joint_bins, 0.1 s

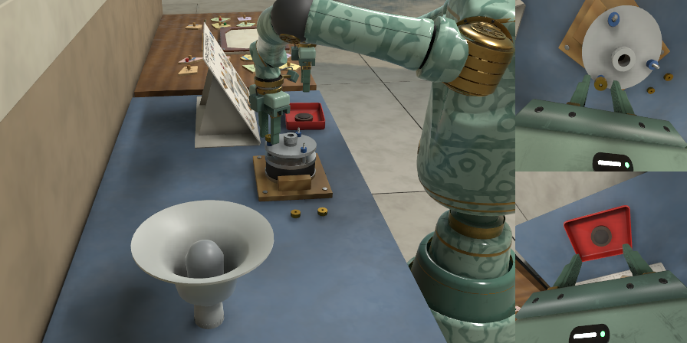R joints 57 41 -37 86 108 -136 56, 536 -340 126, 0 0 -100, -35 94 -1, 75. L joints 113 11 -126 86 129 -69 136, 509 59 125, 0 -1 -100, -80 60 0, 38. Torso joints 311. Base. Camera 86 1215 688, 32 -82 -47, -93 -36 -1

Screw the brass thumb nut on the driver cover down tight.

128 128 128 128 128 128 128 174 133 125 121 129 132 136 162 1 128 128 128 128
